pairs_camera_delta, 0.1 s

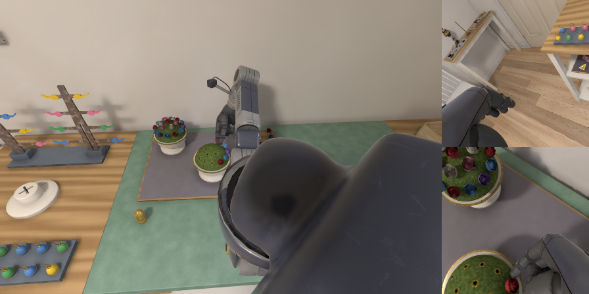R -6 -23 783, -20 98 -4, -28 -2 96, 13, tips 15 27 124, 15 66 125, 6 44 72, -10 41 64, -21 40 58. L -559 437 35, 0 73 68, 87 34 -36, 96, tips 15 12 123, 21 -106 124, 4 -106 125, -13 -107 122, -28 -104 102. Base. Head -60 43. Camera 638, 0 -73 -68

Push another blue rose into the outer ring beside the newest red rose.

R: position x=+2 y=-6 z=+0 grip=+1 thumb thumb_x=+0 thumb_y=+0 thumb_z=+0 index index_x=+0 index_y=+1 index_z=+0 middle middle_x=+0 middle_y=+0 middle_z=+2 ring ring_x=+0 ring_y=+0 ring_z=+2 little little_x=+0 little_y=+0 little_z=+1 | L: rotation rx=+0.1 ry=+0.0 rz=+0.0 | base forward=+0 left=+0 turn_left=+0.0 | head pan=+0.2 tilt=+0.0
